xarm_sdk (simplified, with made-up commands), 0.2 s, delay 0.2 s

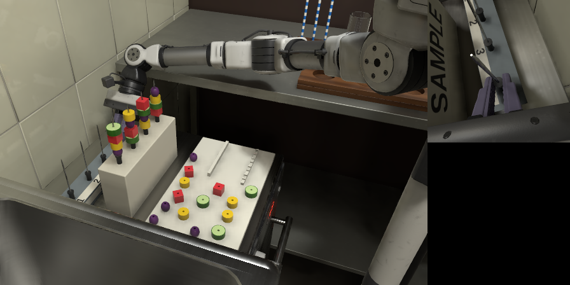R 827 202 63, -25 59 -77, 92 38 0, 13. Base. Camera 54 607 664, 57 -57 -59, -70 -71 1
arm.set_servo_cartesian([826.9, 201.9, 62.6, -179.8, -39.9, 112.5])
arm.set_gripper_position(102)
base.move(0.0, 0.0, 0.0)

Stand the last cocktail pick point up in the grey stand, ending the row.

arm.set_servo_cartesian([827.0, 202.2, 56.8, -180.0, -39.4, 112.7])
arm.set_gripper_position(218)
